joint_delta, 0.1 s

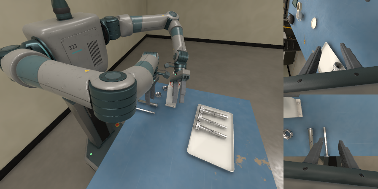R joints 93 -1 -103 110 -92 77 -71, 415 118 157, 0 0 -100, 5 -100 0, 47. L joints 88 63 -111 120 -87 21 -84, 562 176 173, 31 -70 -64, -64 35 -69, 58. Torso joints 815. Base. Camera 681 -342 690, -42 60 -68, 84 54 -4

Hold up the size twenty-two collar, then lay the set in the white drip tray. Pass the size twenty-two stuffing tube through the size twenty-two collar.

R488479493477492496490500 L464574532548645491441500 B500500500
